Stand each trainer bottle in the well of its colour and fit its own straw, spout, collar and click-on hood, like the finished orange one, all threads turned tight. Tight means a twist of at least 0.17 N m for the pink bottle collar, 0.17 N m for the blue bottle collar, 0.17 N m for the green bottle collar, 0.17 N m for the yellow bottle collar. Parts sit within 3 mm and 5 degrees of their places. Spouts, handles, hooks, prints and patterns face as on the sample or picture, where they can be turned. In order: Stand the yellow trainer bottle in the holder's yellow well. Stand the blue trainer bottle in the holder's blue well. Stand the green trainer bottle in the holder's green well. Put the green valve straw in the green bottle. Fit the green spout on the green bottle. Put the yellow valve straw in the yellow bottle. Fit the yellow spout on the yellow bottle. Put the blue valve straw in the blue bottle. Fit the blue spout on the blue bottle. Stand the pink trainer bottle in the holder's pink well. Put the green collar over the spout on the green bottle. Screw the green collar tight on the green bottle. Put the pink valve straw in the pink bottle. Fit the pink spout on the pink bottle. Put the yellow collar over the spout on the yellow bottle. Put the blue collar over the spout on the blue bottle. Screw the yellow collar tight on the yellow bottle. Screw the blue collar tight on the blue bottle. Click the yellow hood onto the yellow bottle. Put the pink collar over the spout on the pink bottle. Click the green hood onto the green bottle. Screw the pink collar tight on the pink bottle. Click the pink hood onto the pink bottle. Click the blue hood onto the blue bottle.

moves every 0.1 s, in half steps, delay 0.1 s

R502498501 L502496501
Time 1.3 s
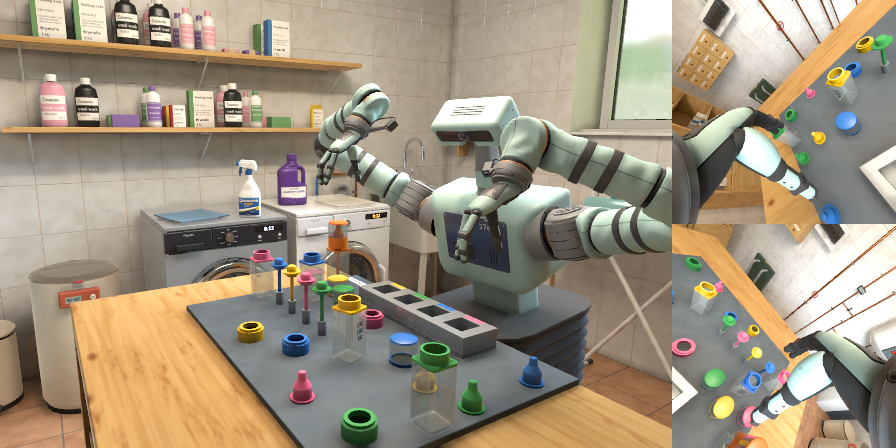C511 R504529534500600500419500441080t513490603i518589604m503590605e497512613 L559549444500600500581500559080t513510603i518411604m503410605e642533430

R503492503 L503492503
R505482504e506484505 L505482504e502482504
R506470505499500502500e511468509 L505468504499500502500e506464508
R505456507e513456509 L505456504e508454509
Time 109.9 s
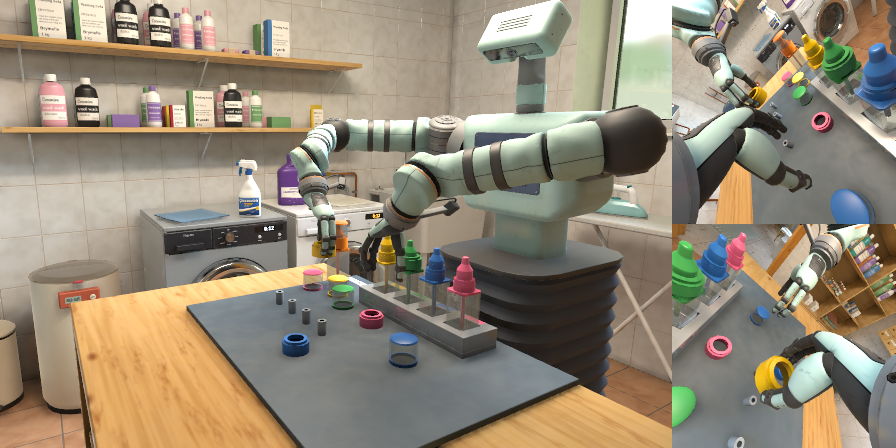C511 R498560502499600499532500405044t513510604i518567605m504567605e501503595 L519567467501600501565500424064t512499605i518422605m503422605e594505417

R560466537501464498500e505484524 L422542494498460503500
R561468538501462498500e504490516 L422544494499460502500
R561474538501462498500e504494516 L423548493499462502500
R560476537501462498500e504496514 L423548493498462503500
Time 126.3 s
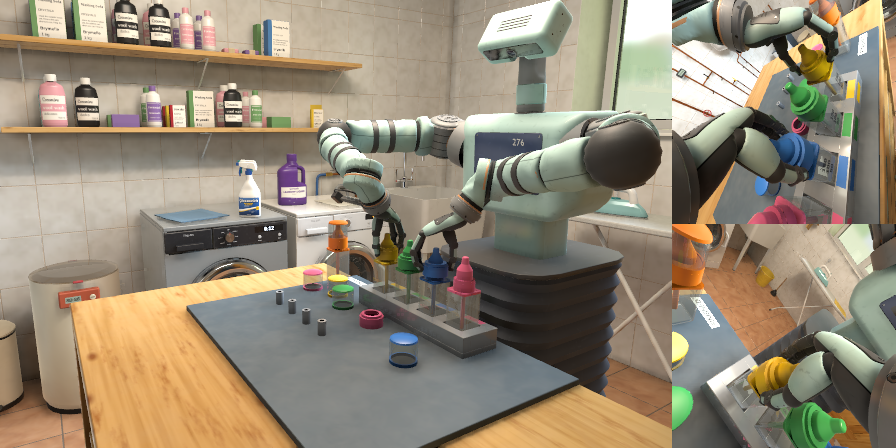C511 R530568522500600500576500565046t512508605i518566606m503567606e500506573 L551568488500600500598500480047t513492605i518432606m503433606e599508414

R503498502500578500500t502522497i499488498m500494498 L504500500498574499500t501478496i499513498m500506498
R502498504499592502500e498500575 L504500500498586499500
R502498504499594502500t502522496i499485497m500491498 L503500502500588500500t501479496i500515498m500509499
R502498504498592499500 L502498501501586498500
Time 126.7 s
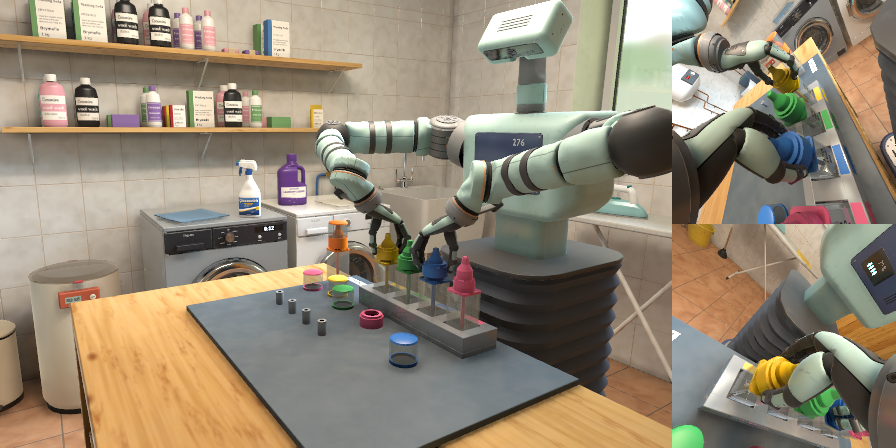C511 R530569522499600500600501509044t512510605i518567606m503568605e500506588 L552568488501600499571499430044t513489604i518432605m503432605e603499412

R502498501498592499500 L499498497500584500500t500479496
R502498501500594500500 L500498500500586500500
R503498499500598500500e517474563 L503498499500592500500
R503498499499598502500 L503498499500594500500
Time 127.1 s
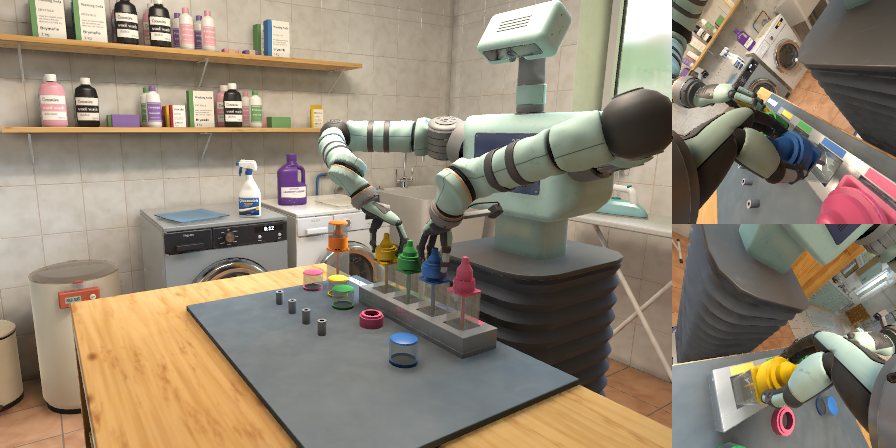C511 R531569522500600501581501441044t512510605i518566605m503568605e503503604 L551568488500600499514499401044t514489605i519432605m503432605e598502415

R502498501499594502500 L503498499501588498500
R503498502498588499500 L502498501500582500500
R504498500498574499500 L502498501500570500500
R503498499499556502500t502519497i499487498 L502498501498554499500t500481497i499513498m501507498
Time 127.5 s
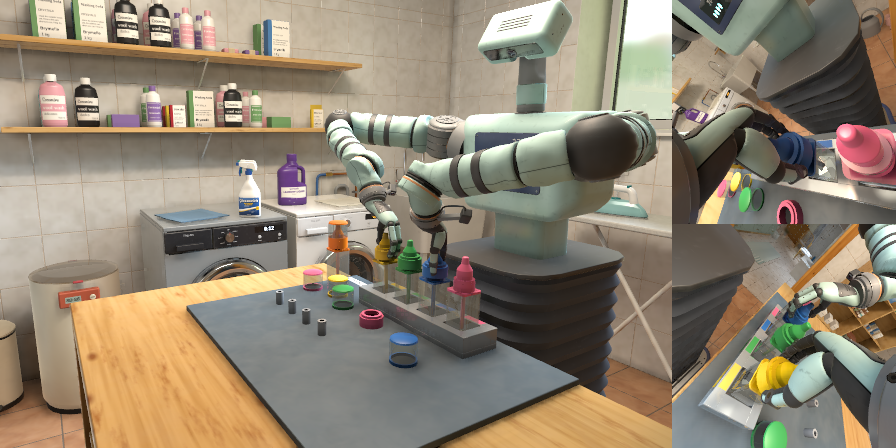C511 R531569522500600501525501403044t512510605i518566605m503568605e505499610 L551568487499600501450500413044t513489605i519432605m503432606e587507421

R503496499499536502500t501509499i500494499m500496499 L502498501497534501500t500491499i499506499m500503499
R503496499498518499500t500499500i500501500m500501500 L503498499499516502500t500501500i500499500m500499500
R503498499500508500500 L503498499
Rt500499500i500502500m500502500 Lt500501500i500498500m500498500
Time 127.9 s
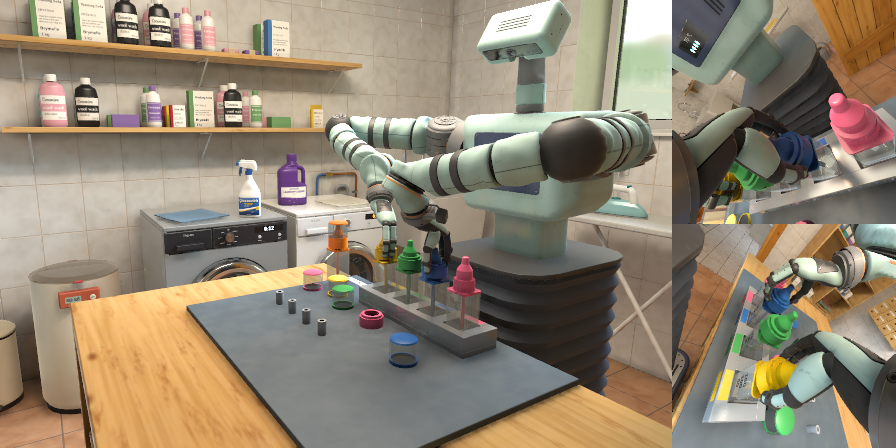C511 R531569522500600500501500400047t512508604i518567605m503569605e505502611 L551568487499600500432500427047t514491605i518431605m503431605e584507424

Rt500499500i500502500m500502500 Lt499501500i500498500m500498500
Rt500497500i500504500m500504500 Lt499503500i500496500m500496500
Rt501494500i500507500m500506500 Lt499507500i500494500m500494500
Rt501495500 Lt499505500i500496500m501495500
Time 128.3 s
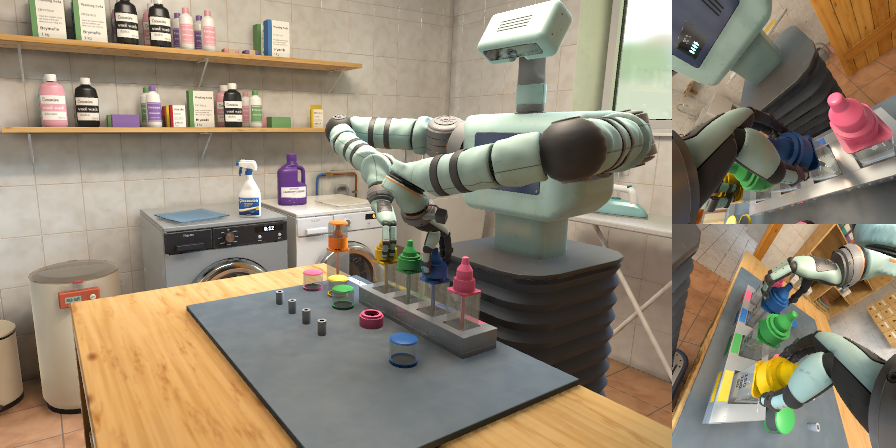C511 R531569522500600500501500400052t512506605i518571605m503572605e505502611 L551568487499600500432500427052t513493605i519428605m503428605e584507424

Rt501497500 Li499498500
R504496500500498500500m501501500 L503496499500498500500
R504498500500478500500 L503496499500480500500
R503498502500454500500 L504498500500458500500
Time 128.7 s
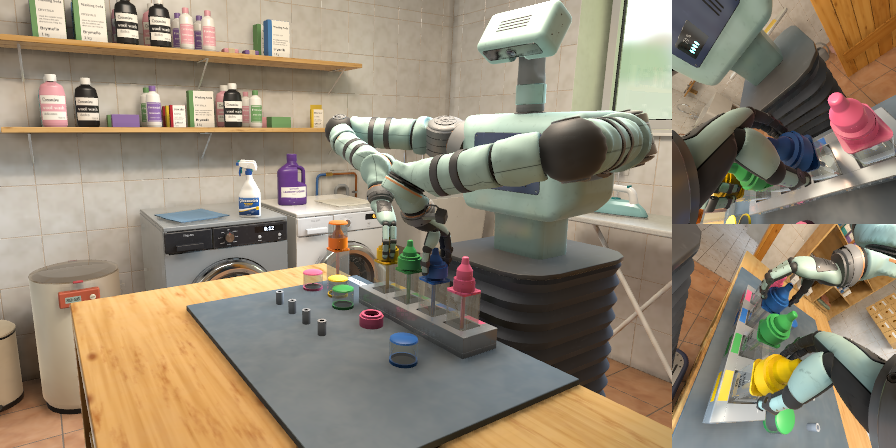C511 R531569522500600500504500400060t513503605i518576605m503576605e505501610 L551568487500600500434500425060t513497605i518424605m503424605e585507423

R502498501500436500500 L504500500500440500500
R500498500502422501500e493502480 L503498499500426500500e544488468
R501496498499410502500 L503496499500418500500
R504496500498402499500 L502496501502412501500
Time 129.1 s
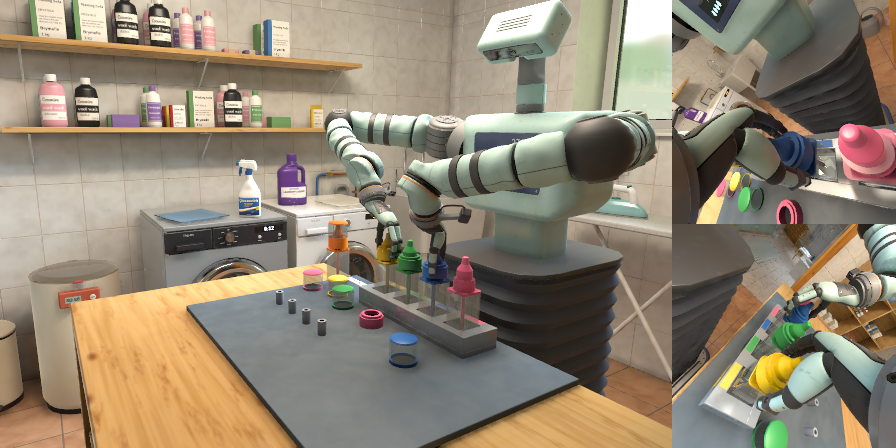C511 R530569522499600501553501416060t513502605i518576605m504576605e504500607 L551568487500600499479499402060t513497605i518424605m503424605e595504416

R503496502501404498500 L502498501501410503500
R502496501501406498500 L502498501499412502500
R502496501500408500500 L502496504500416500500
R502498501500412500500 L504496505503420499500e517512491
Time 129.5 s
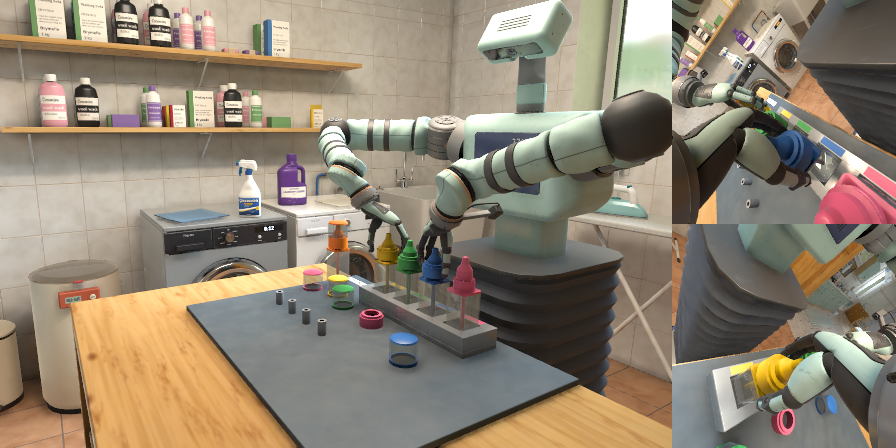C511 R530569522500600500596500473060t513502605i518576605m504576605e501506593 L551569487500600498545498411060t513497605i518424605m503424605e601495413

R502498501500412500500 L502498504502418501500
R503498499501406503500 L500498500499412502500
R500498500501408503500t500503500i500497500m500497500 L497496501501412503500t500497500i500502500m500502500
R500498500501426503500t500505500m500498500 L496494502501430503500t500496500i500503500
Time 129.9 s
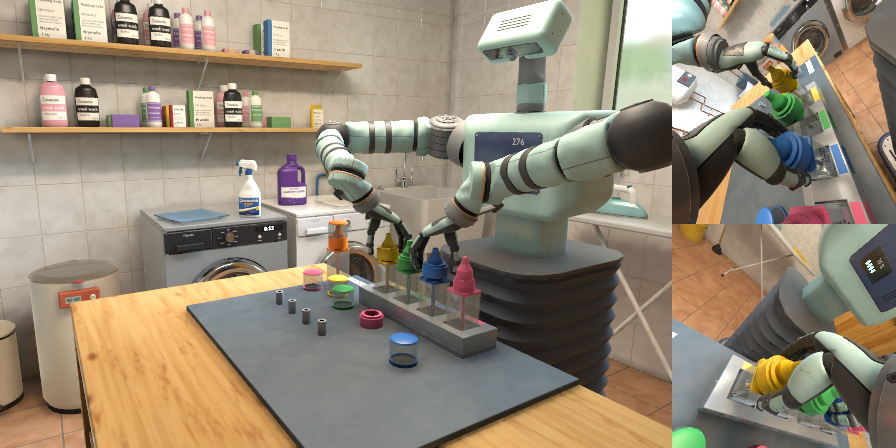C511 R530569522501600499591500542060t513502605i518576605m504576605e500506577 L552569488502600499590498456060t513497605i518425605m503424605e601505413

R501498503501450503500t500513500i499492500m500496500 L498496503499452502500t500488500i500508500m500504499
R501496503502474501500t500504500i500496500m500496500 L501498503499472502500t500497500i500505500m500505500
R502498504500490500500t500507500i500492500m500491500 Lt500493500i500508500m500509500
R503498502t500498500i500501500m500488500 Lt500503500i500499500m500512500
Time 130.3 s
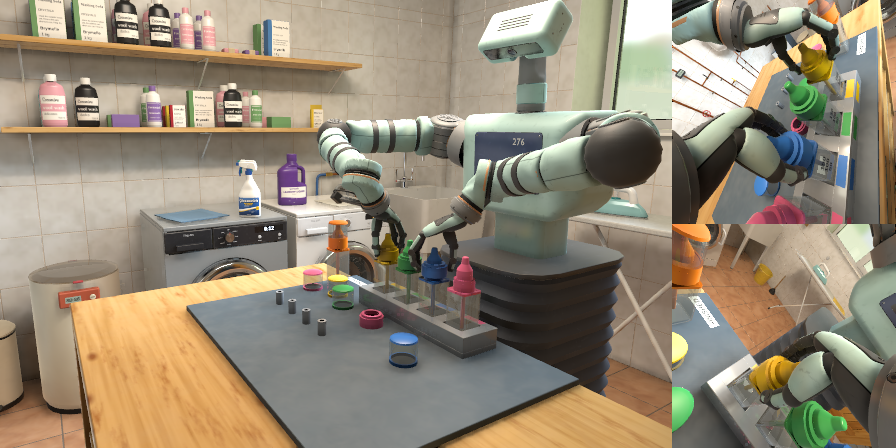C511 R530569522501600500572500569048t513510605i518570605m504571605e501506571 L551568488500600500599500486049t513491605i518430605m504429605e597508415

R502498501500506500500t500502500i500499500m499500500 L502498501498504499500i500499500m500502500
R502498501502524501500t500514498i499493499m500499499 L502498501498524499500t501489499i500506500
R502498501501548503500t501526495i499485498m500497498 L502498501500546500500t501475496i500514498m500502499
R503498502499572502500t502529494i499483497m500492498e496502551 L503498499500568500500t501470494i500518497m500507498
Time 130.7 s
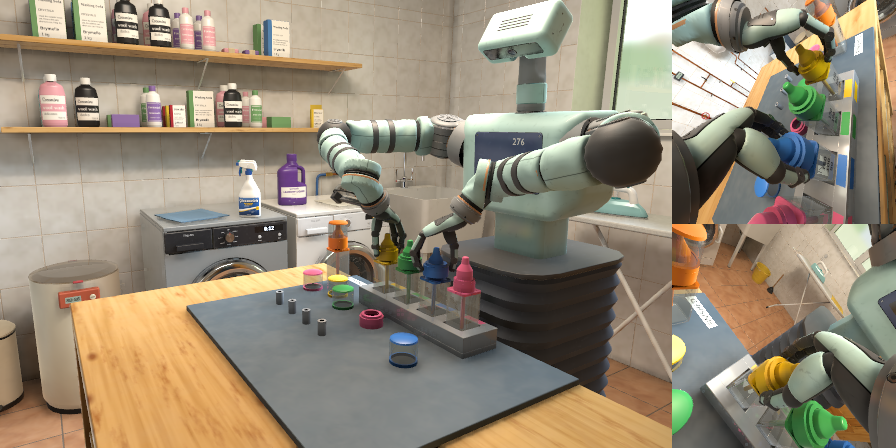C511 R530569522500600500580500560046t512511604i518569605m503570605e500506575 L551568488500600499596499473046t513491605i518432605m503432605e600506413

R503498502498586499500t503526494i499482497m500491498 L504500500501586498500t501473494m500509498
R502498504498590499500t503527494i499480497m501488498 L505498503501588498500t501472493i499520496m501511497
R501498503500588500500m501489498 L502498501500584500500m501511498e492460507
R503498502500588500500t503527493 L498498499499584502500i499520496e488502505
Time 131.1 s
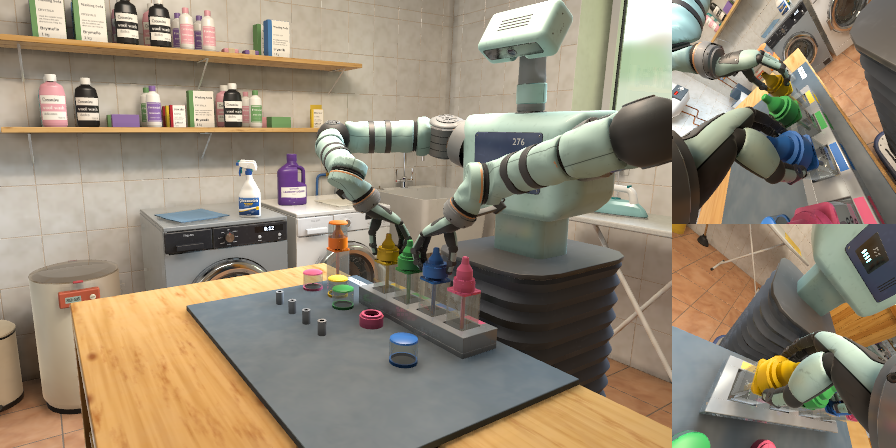C511 R530569522499600500600501498044t512512604i518568605m503569605e500506591 L552569488501600499562499422044t513489604i518432605m503432605e602497413

R502498501498588499500 L498498499500588500500
R503498499498590499500e515480566 L503498499500592500500
R503498499500592500500 L504498500502594501500
R502498501499584502500 L504498500501594498500
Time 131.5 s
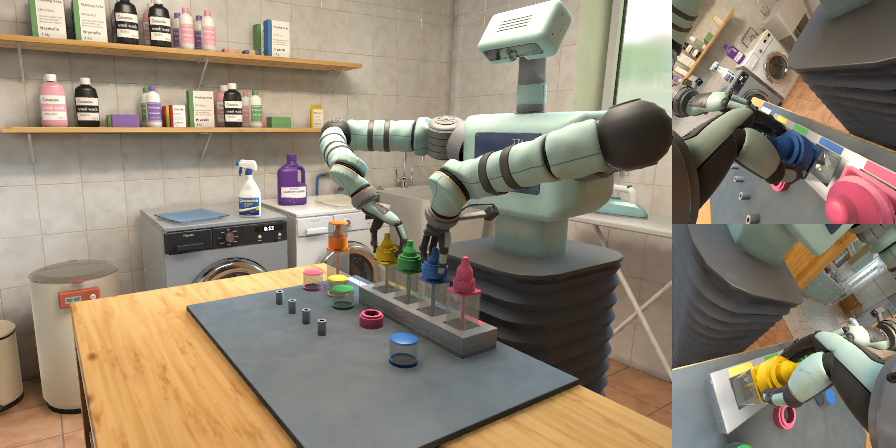C511 R531569522500600501576501434044t512512604i518568605m503569605e503502605 L551569487499600499500499400044t513489605i518432605m503433605e596505415

R502498501499570502500 L502498501500592500500
R503498499498556499500 L502498501500576500500
R503498499498544499500 L503498499498554499500t502476495i499517497m500509498
R503498499500536500500 L503496499497532501500t501490499i500507499m500504499
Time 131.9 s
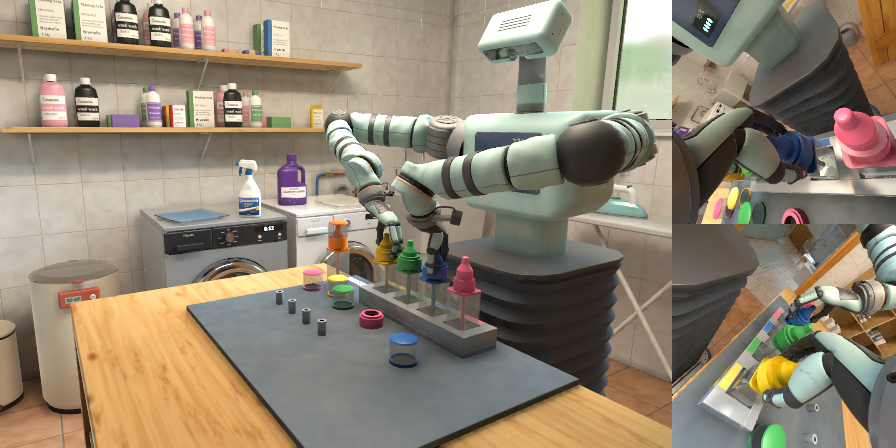C511 R531569522500600500535500406044t510512604i518568606m504569605e505499610 L551569487500600501441501419044t513489604i518432605m503433605e586508423

R503498499502536501500t507528493 L502496501499516502500t500501500i500499500m500499500
R501498498502538501500 Li500499500
R501498498500536500500 L503498499t499501500i500498500m500498500
R500498500499526502500t510528493 L503498499t499501500i500498500m500498500
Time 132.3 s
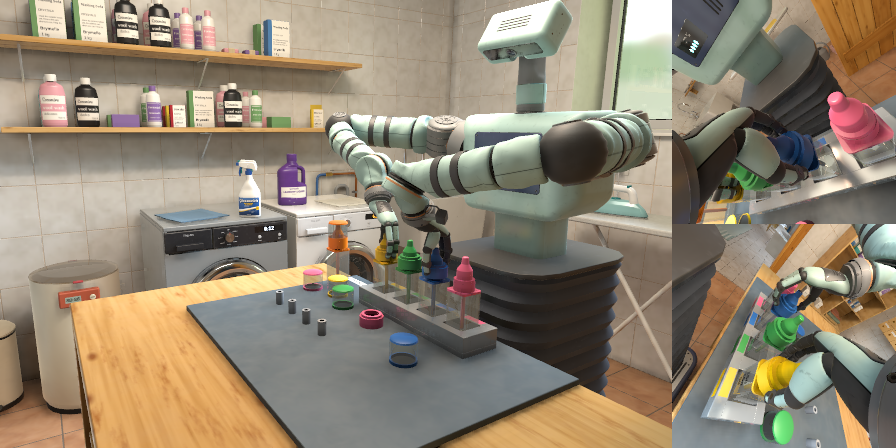C511 R531569522500600501509501400044t508512604i518568606m504569605e505502611 L551569487499600500432500426048t513491605i518430605m503431605e584508424

Lt499504500i500496500m500495500
Lt499508500i500493500m500492500
Lt500506500i500495500m500495500
Rt508525495i498484497m499491498 Lt500503500i500498500
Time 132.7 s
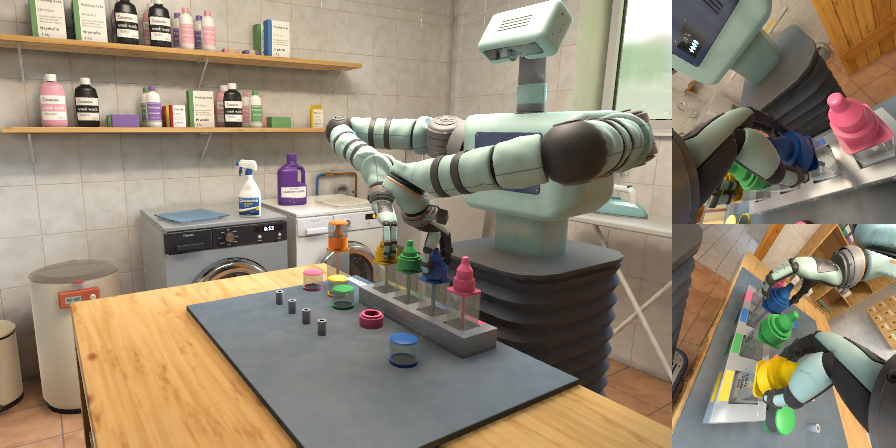C511 R531569522499600500501500400044t510512604i519568606m504569605e505502611 L551569487499600500433500426059t512497605i518425605m503425605e584508424

Rt503510499i499493499m500496499 L502498501500482500500
Rt500499500i500501500m500501500 L502498501500460500500t500499500
Ri500501500 L504498500500436500500e539492469
Rt500499500i500502500m500502500 L504498500500418500500
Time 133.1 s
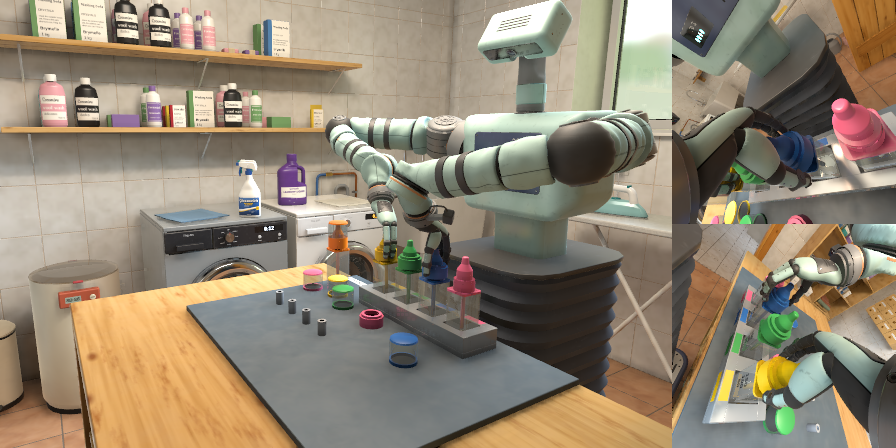C511 R531569522499600500501500400047t510510604i519569605m504570605e505503611 L551569488499600500450499413061t512498605i518424605m503424605e590507420

R503486499500500500500t500498500i500502500m500502500 L502496501500410500500
R503472502t500496500i500504500m500505500 L502496501502408501500
R500450504500496500500t501492500i499507500m500507500 L503498502502410501500
R494432506500488500500t502494500i499505500m499505500 L503498502500414500500
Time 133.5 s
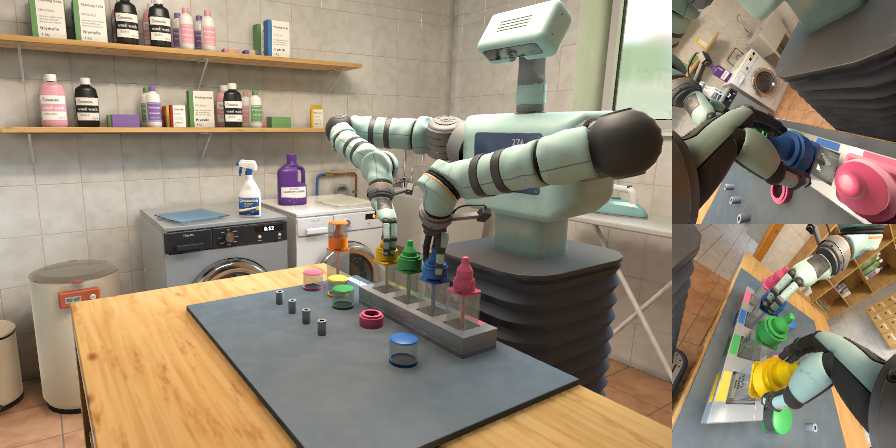C511 R531565522500600500501500400053t510507604i519572606m504574605e506498612 L551569487500600499517499402060t512497605i518424605m503424605e600501413

R487434511500480500500i499502500m499501500 L503496502500416500500
R479448516501472498500t501500500m499498500 L502496504500416500500e518524489
R477462516501468498500t501498500i500502500m499500500 L500498504500414500500
R477474516500464500500i500502500m500501500 L497498501501410503500
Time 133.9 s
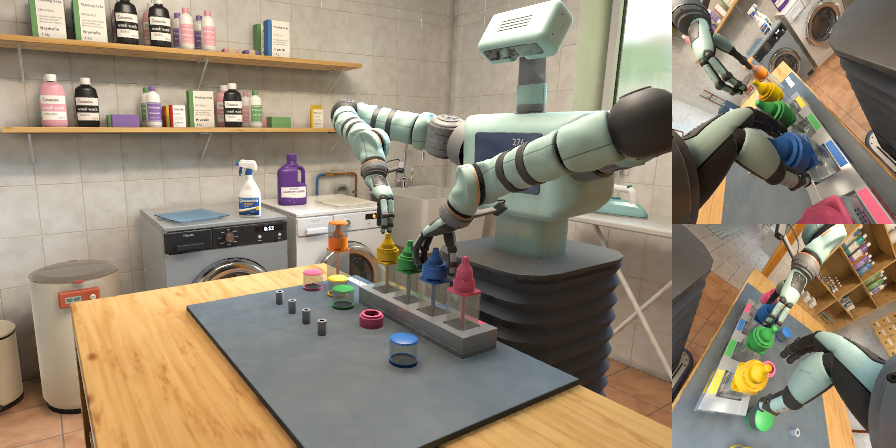C511 R527552525500600500519500402061t512503604i518576606m503576605e511489617 L552569488502600499573498432060t512497605i518424605m503424605e603503412

R476484518500462500500t501499500 L497496501500416504500
R475490520500464500500 L497496501501434503500t500494500i500504500m500502500
R475496520500464500500 L499496502499458502500t500499500i500502500
R476502518500462500500 L502498501497480501500t500495500i500506500m500507500
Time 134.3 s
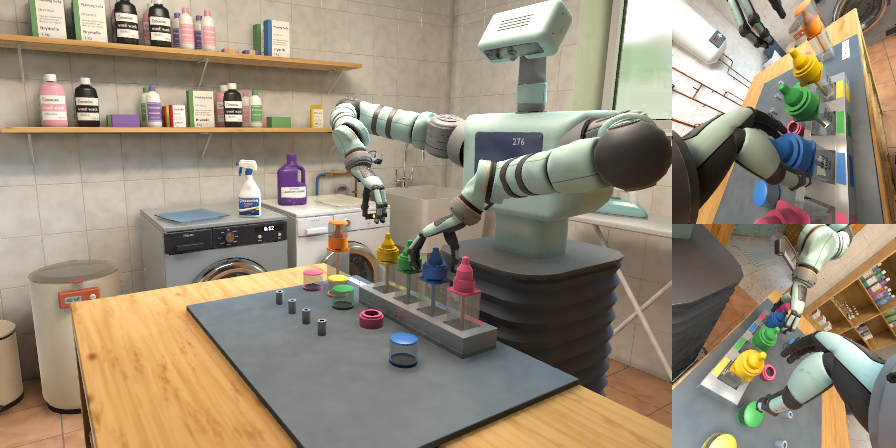C511 R521549529500600500545500411063t513501604i518578606m503577605e511490619 L551569488500600500598500481057t513495605i518426605m503425605e597509415

R476508518500462500500 Lt500491500i500510500m500512500
R476514518500464500500 L504498498500498500500t500489500i500512500m500512500
R477520516502464501500 L503498499500510500500t500501500i500505500m500502500
R477524516502464501500e487512479 L503498499500534500500t500495499m501502499
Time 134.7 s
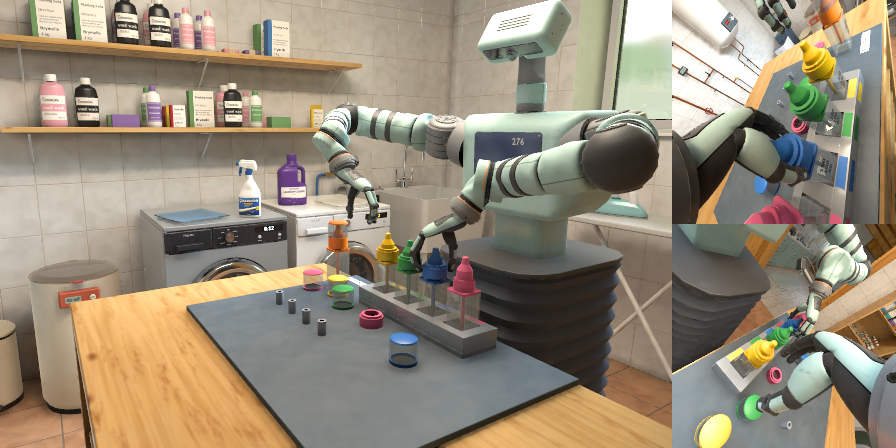C511 R514552533500600499569499427063t513501604i518578606m503577605e509495617 L551569488500600500599500486045t513492605i518434606m503433606e597509415

R476530518500464500500e485516478 L505500499501562498500t501483498i500508499m501504499
R476538518500464500500 L505500499499586497500t501472495i500515497m501508498
R478546517501464503500 L505498499500596500500t501473495i499517497m500510498e515438495
R479552516501468503500 L504498498502590501500t501472494i499519496m500513497
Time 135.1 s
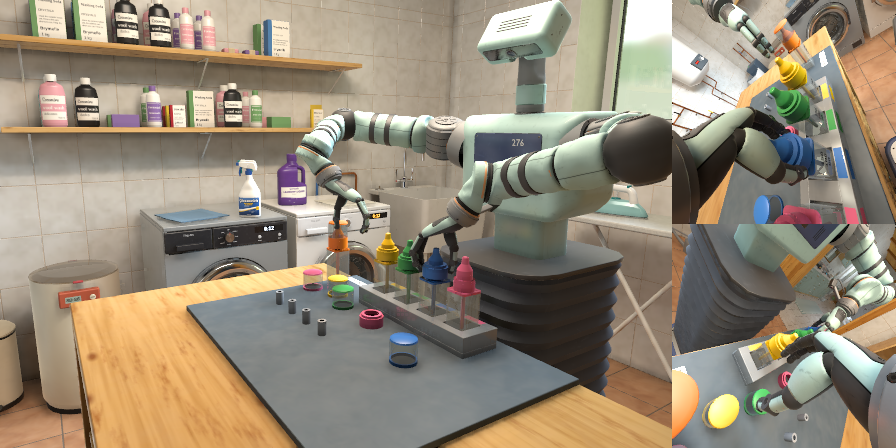C511 R508561537501600499586499449063t513501604i518578606m503578605e507499613 L552569488501600498578498438044t513490605i518434605m503432605e603501412

R480556514502472501500 L499498497502582501500e485476510
R483568513502476501500 L498500496500588500500e483532506
R484576512501478503500 L501498498500600500500m501511497
R489562507499484502500 L503498499503594499500
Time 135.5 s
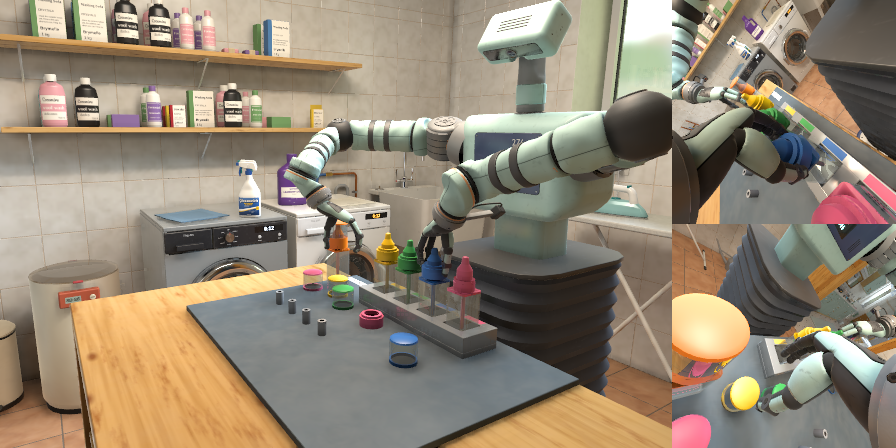C511 R504575540501600500595499469063t513501604i518578606m503578605e504508607 L551569488499600498522498402043t514490605i518434605m503433605e599503414

R496540502500492500500 L503498499501580498500
R502518501 L503498499500564500500t499472493
L503498502500550500500
L503498502498542499500
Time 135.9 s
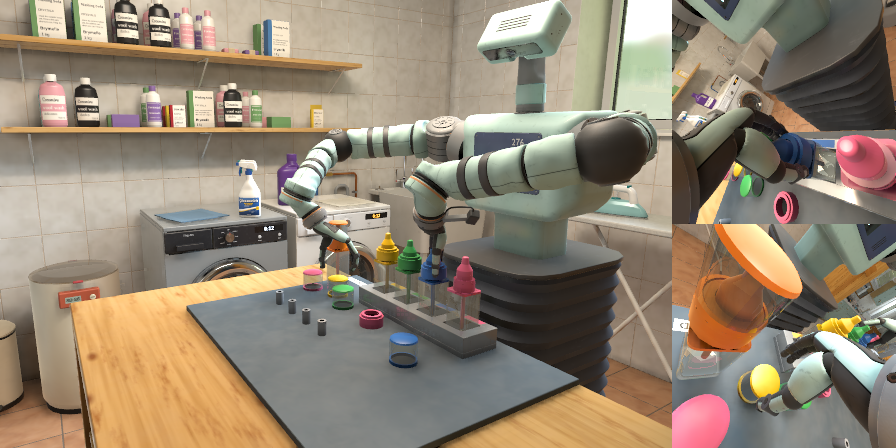C511 R502584541501600500597499475063t513501604i518578606m503578605e504512606 L551569487499600500466500406043t514490605i518434605m503433605e591508418

L502498501498540499500
L501498498500540500500
L501498498500538500500
L503498499500526500500t496472494
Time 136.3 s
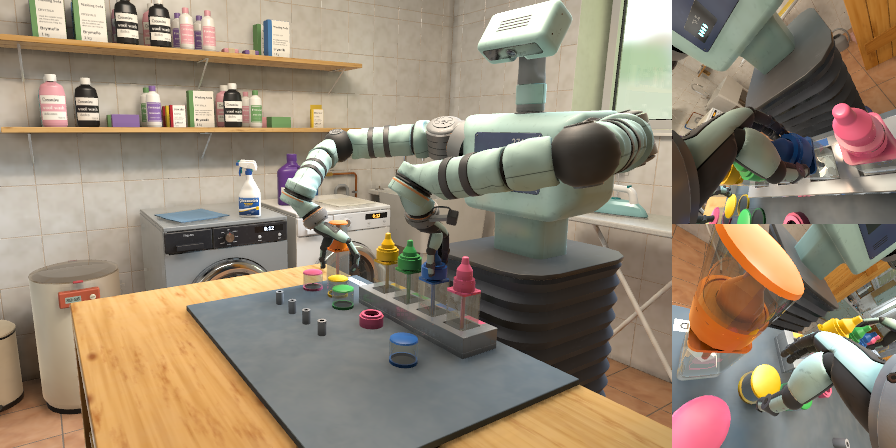C511 R503584541500600500597500474063t513501604i518578606m503578605e504512606 L551569487500600500439500421043t517490604i517434605m503434605e586509423

hold
L503498499t493472494
hold
Lt495476495i500516497m501509498
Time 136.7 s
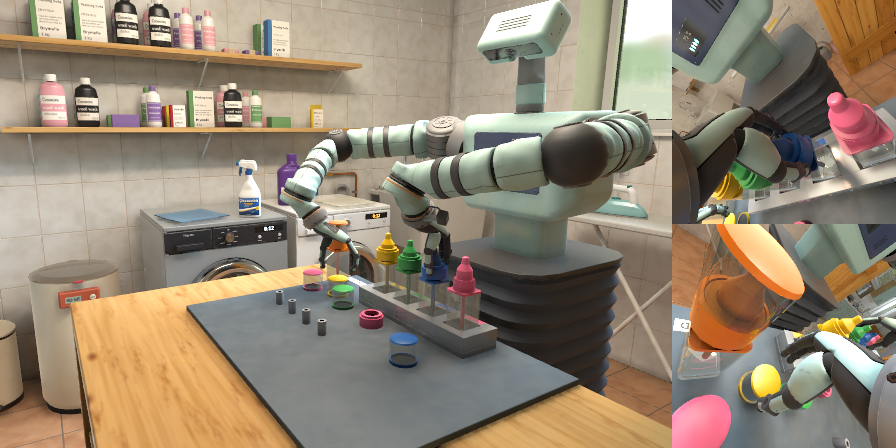C511 R503584541500600500597500474063t513501604i518578606m503578605e504512606 L551569487500600500434500425043t517490605i517434605m503434605e585509423

R503508499 Lt497490499i500507499m501504499
R503520499501498503500 Lt501500500i500499500m500499500
R503528499 Lt500501500i500499500m500499500
R503534499t500502500i500499500m500498500 Lt500502500i500498500m500498500
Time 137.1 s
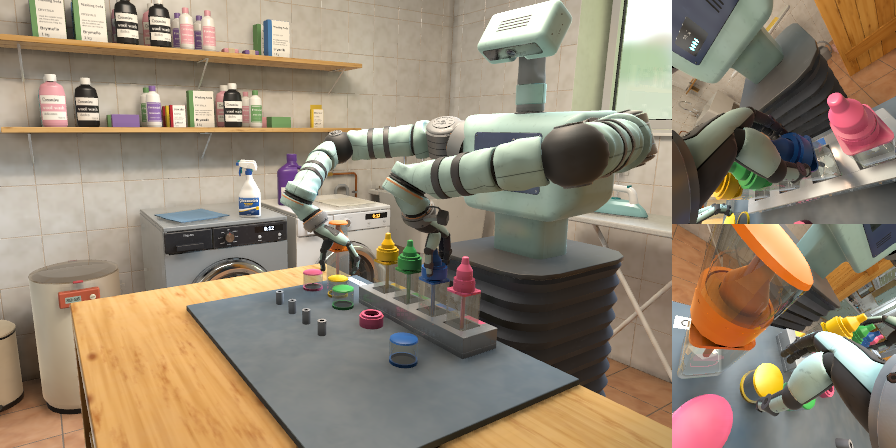C511 R503587541500600500597500475063t513501604i518578606m503578605e504515605 L551569487500600500434500425046t518491605i517432605m503433605e585509424

R503530499t500508500i500494500m500493500 L503498499500486500500t499502500i500498500m500498500
R503520499t500513500i500489500m500488500 L502498501500464500500t499505500i500496500m500496500
R503508499t500512500i500489500m500488500 L504496500500442500500t497507500i500492500m500492500e534496473
Rt500511500i500489500m500488500 L504496500500424500500t496505500i500494500m501494500
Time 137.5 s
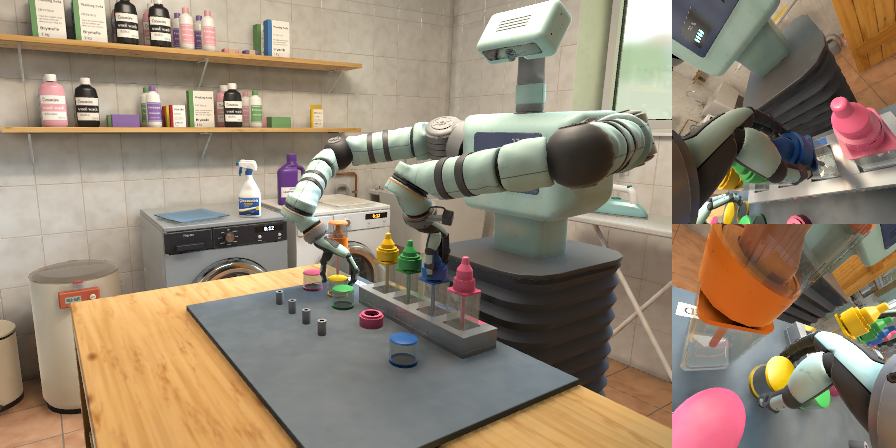C511 R502594541500600500597500475047t513510604i518570606m503569606e504518604 L551569488500600500449500414052t518494605i517429605m503430605e589508420

R504496500t500501500i500500499m500499500 L504498500502416501500t496502500i501497500
Rt500510499i500497499m500498499 L504498500502416501500e546478473
R502486501t501519497i499493499m500497498 L503498502500432500500
R502472501t501522496i499489499m500494498 L501494503502452501500t499499500
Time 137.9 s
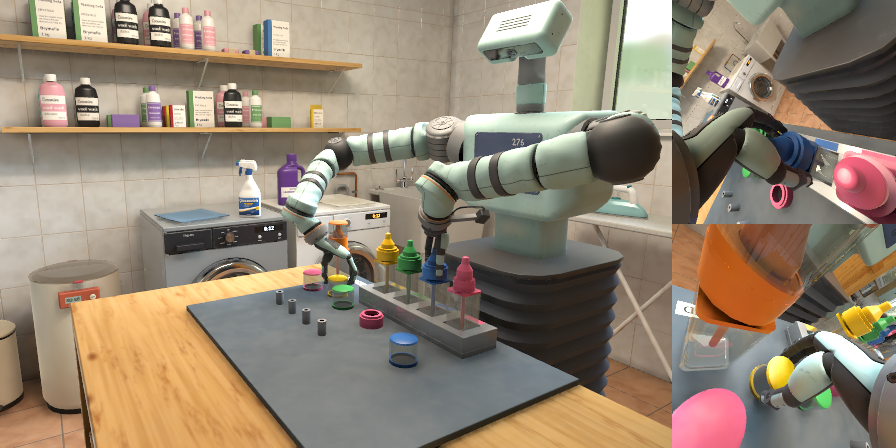C511 R503593541499600500597501475045t513510605i518568605m503568606e504517604 L551569487500600499509499400061t514498605i518424606m504425605e599503414

R503452499t501522496i499486498m500490498 L502484501502472501500
R504434498500502500500 L500470500
R506416497e499450509 L494448503
R512404495500502500500e501442510 L484424504t500502500i500498500m500497500
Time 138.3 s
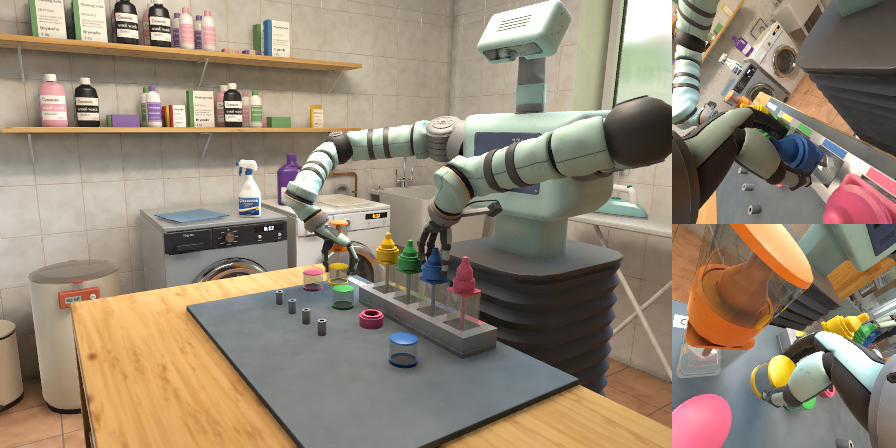C511 R503581540499600500597501474042t513512604i517567605m503567605e504509607 L551565488500600500526500403060t513497605i518424606m504425605e601498413

R518400492501504498500 L461420507
R524402486501506498500 L438432515i500498500
R531406479500508500500 L423472518
R541412473498510499500 L418518517
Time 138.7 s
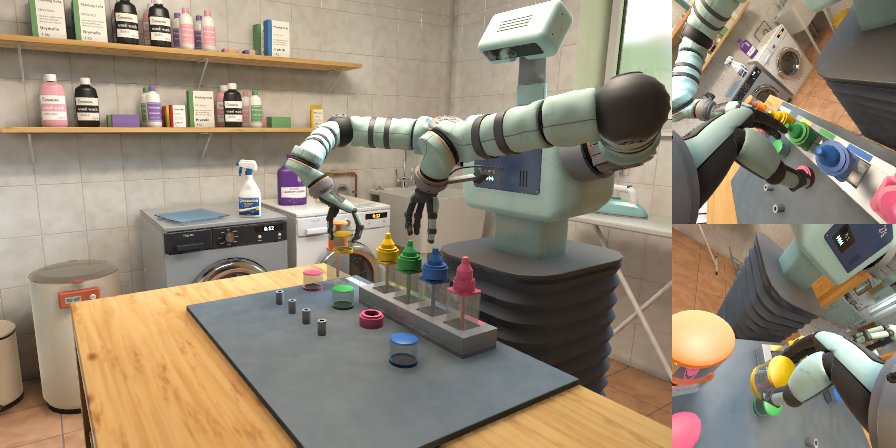C511 R507560538499600500596501471042t513512604i517567605m503567605e505498609 L540550490500600500526500403064t513499605i518422606m504422605e593493418

R555426465499514497500 L429556514e441544538
R570444455501518498500 L446582510e453554533
R576470452500520500500 L462594506
R576492452498520499500e493490473 L475600504
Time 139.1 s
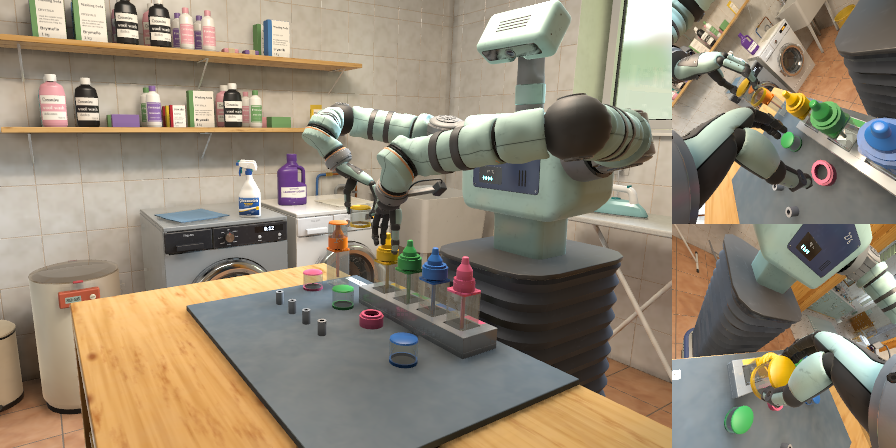C511 R520546529499600501592501460041t513512604i517566605m503567605e505492607 L525564493501600500526500403064t513499605i518422606m504422605e582505426

R559504462499514497500 L484598504
R536508477499508497500 L489590503
R519508490498504499500 L495572501
L499548502
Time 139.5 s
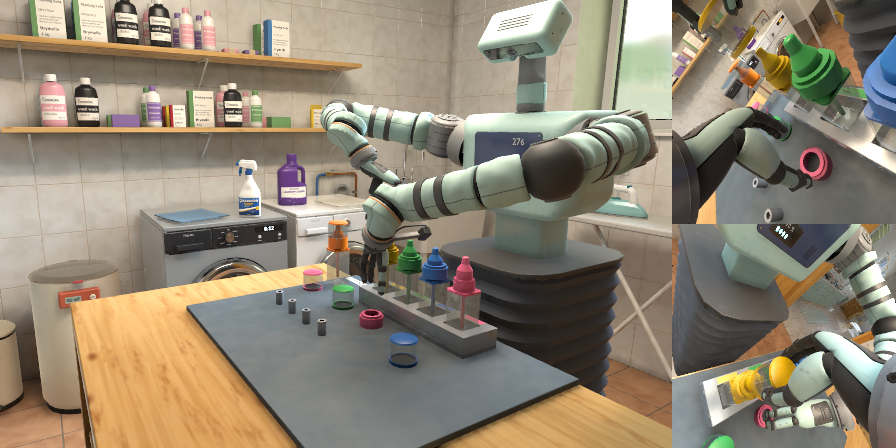C511 R531547522500600501587501451041t513512604i517566605m503567605e504491603 L521584494501600500526500403064t513499605i518422606m504422605e580519430

L502524501
L503506499
hold
hold
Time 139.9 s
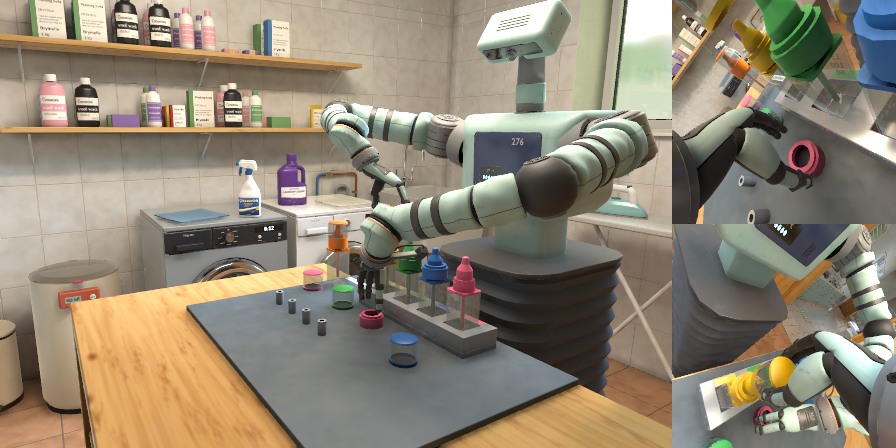C511 R531547523500600500587500451041t513512604i517566605m503567605e504492603 L520589494500600500526500403064t513499605i518422606m504422605e580521431

R504514500500502500500 L503508499
R506530501t501528493i500483497m501489497 L503520499498498499500
R504542500t501530492i500482497m501488497 L502528501
R503546499t501531491i500481496m501487497 L502530501t500498500i500502500m500503500
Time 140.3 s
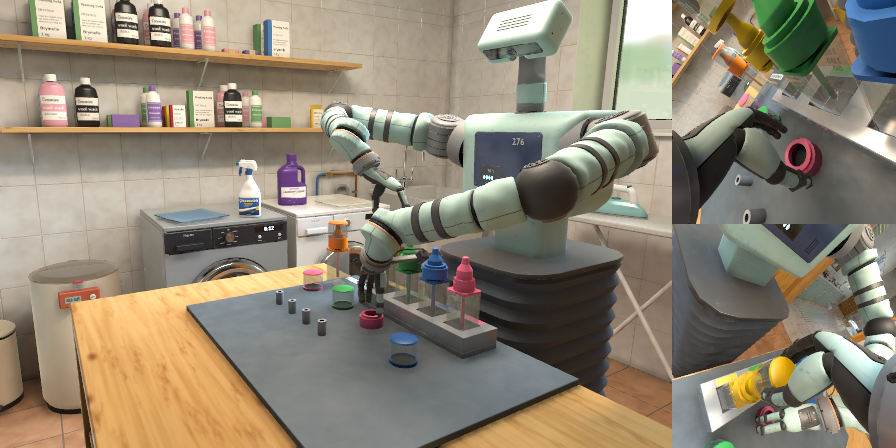C511 R531552523500600500587500450041t513512604i518566605m503567605e503495602 L520593494500600499527499404064t513499605i518422606m504422605e579524432

R504536500 L503526499t500493500i500507500m500509500
R504522500t502529492i499484496m501488497 L503516499t500489500i500511500m500512500
R503516499t502523495i499487498m501489498 L503506499t500489500i500511500m500512500
R503518502t503524495 L503500499t500490500i500511500m500512500e497498501
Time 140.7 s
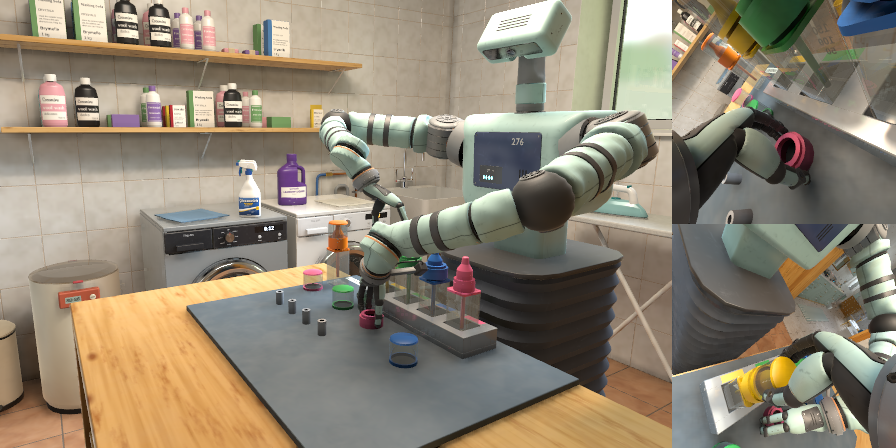C511 R531559522500600500587500450042t511512604i518566605m503568605e503499602 L520598494501600499527499404048t513492605i518430606m504431605e580527433

R502520501t504528493i499485497m500488497 Lt500497500i500502500m500501500e497496501
R500524500t503531492i499482496m500488497 L500496500t501484498i499508499m500503499
R500526500t503533491i499481496m500487497 L499486497t502472494i499514497m500506497
R498528499 L501472498t502469493i499517496m500509497
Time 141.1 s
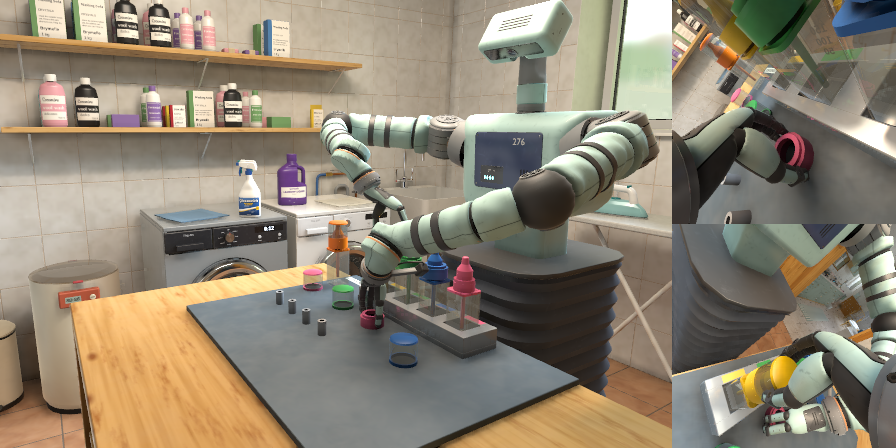C511 R532561523500600499587500450042t512511604i519565605m503567604e503500602 L520598494500600499527499404045t513491605i518433606m503433606e579526433

Rt503533491 L501448498t502469492i499521495m501513497
L503426499i499522495
R499504502 L507410495e506436478
R499494502t502525495i499486498m500491499 L512400491t501469492e509430477
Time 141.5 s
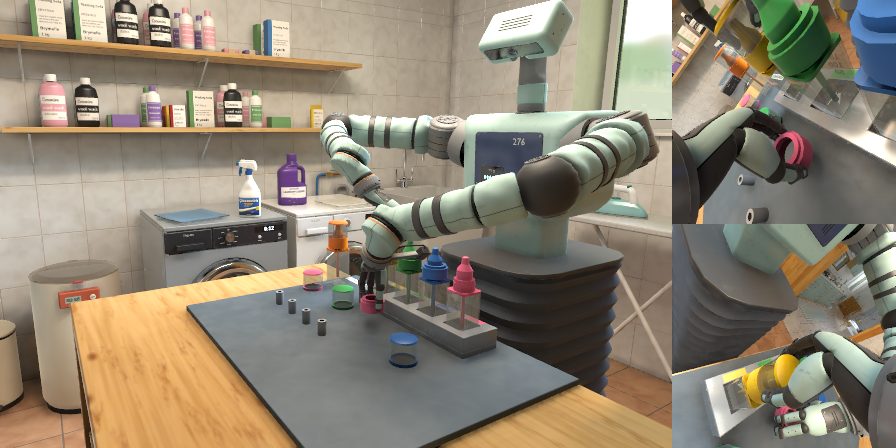C511 R532562523500600499587500450042t512511604i519564605m503567604e503501602 L521585494500600499527499404044t513489605i518433605m503433605e580515429

R500490500t501509499i499495499m500497499 L521398487e521432471
R501488498t500499500i500500499m500500499 L532400484e529436470
Rt500499500i500501500m500501500 L544406479e541442466
Rt500498500i500502500m500501500 L557414473e552444463
